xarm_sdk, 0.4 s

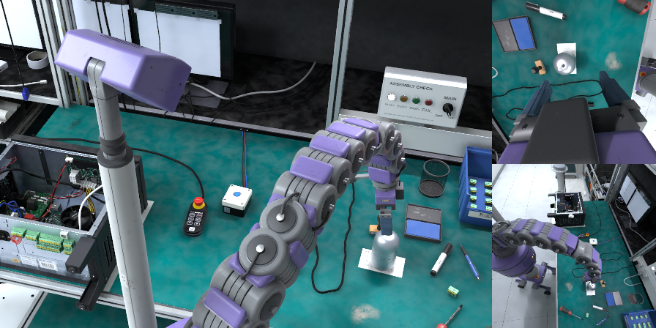R 694 -80 228, 9 -15 -98, -92 -39 -2, 94. Base. Camera -537 -409 1483, 64 40 -66, 54 -84 1
arm.set_servo_cartesian([694.1, -80.0, 227.9, -178.9, -10.1, -67.1])
arm.set_gripper_position(850)
base.move(0.0, 0.0, 0.0)

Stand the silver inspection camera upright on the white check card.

arm.set_servo_cartesian([693.0, -78.9, 228.6, -179.6, -9.8, -67.0])
base.move(0.0, 0.2, 0.0)
